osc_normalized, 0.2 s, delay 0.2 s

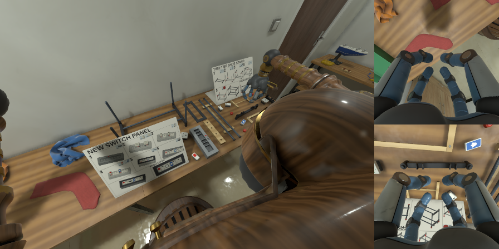R 464 -815 945, 0 0 -100, 71 71 0, 42, tips 0 -31 179, 31 0 179, 0 31 179, -31 0 179. L 511 660 1149, 0 0 -100, 0 -100 0, 30, tips 0 25 179, 25 0 179, 0 -25 179, -25 0 179. Base. Head -32 51. Camera 100 -42 1535, 53 -33 -78, -53 -85 0

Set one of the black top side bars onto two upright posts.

[-0.054, 0.003, -0.102, 0.000, 0.000, 0.000, 0.57, 0.000, 0.000, 0.000, 0.000, 0.000, 0.000, 0.000, 0.000, 0.000, 0.000, 0.000, 0.000, 0.001, 0.002, -0.002, 0.000, 0.000, 0.000, 0.69, 0.000, 0.000, 0.000, 0.000, 0.000, 0.000, 0.000, 0.000, 0.000, 0.000, 0.000, 0.000, 0.000, 0.000, 0.000, 0.000, 0.000]
